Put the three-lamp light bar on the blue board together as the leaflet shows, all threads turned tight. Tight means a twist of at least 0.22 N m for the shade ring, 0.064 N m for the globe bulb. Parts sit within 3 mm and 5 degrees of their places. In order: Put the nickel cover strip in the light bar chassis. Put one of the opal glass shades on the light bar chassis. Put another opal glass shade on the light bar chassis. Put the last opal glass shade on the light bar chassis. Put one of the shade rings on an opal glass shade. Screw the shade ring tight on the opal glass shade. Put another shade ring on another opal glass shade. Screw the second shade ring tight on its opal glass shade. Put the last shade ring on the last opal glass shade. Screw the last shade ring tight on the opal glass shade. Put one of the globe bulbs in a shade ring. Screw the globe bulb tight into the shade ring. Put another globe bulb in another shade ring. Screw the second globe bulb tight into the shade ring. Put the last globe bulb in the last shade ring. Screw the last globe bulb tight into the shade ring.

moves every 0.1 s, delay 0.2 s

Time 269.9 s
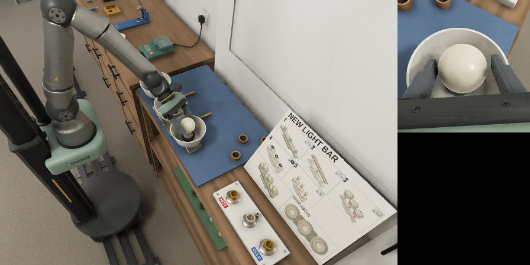C551 R492708422556569455450484415069e399599443

R499503502517504515500
R498503501517505517500
R498503503517506519500e519506480
R498503504517506519500
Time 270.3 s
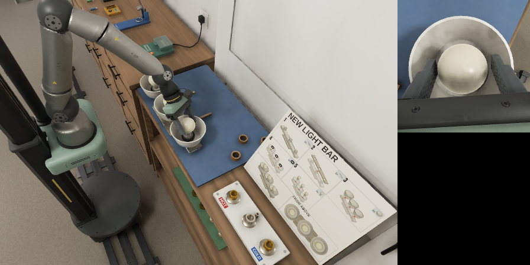C551 R491709422536589471447494415069e401599434

R498502503517506518500
R498501503513504514500
R499501501507502508487
hold
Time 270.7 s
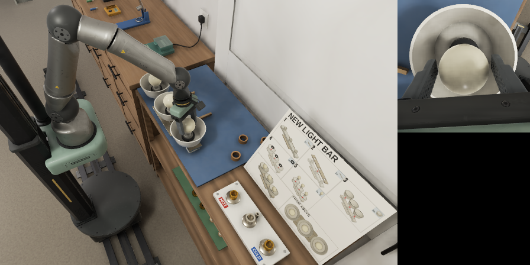C551 R491710424508599493440499420069e410603426

R500501501501500501500
hold
R500501501500501500497
R500501500500511500500
